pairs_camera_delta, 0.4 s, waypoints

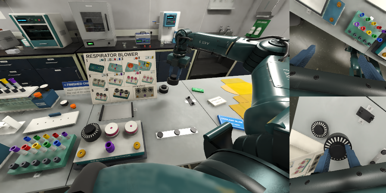R 181 -127 594, -1 75 67, 78 43 -47, 38. L -531 130 169, 0 75 66, 90 -29 33, 110. Base. Head -26 41. Camera 475, 0 -75 -66

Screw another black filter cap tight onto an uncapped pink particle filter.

R: position x=-73 y=+31 z=-62 rotation rx=-0.2 ry=-19.9 rz=-17.5 grip=-8 | L: position x=+0 y=+0 z=+0 | base forward=+0 left=+0 turn_left=+0.0 | head pan=+0.1 tilt=+0.0
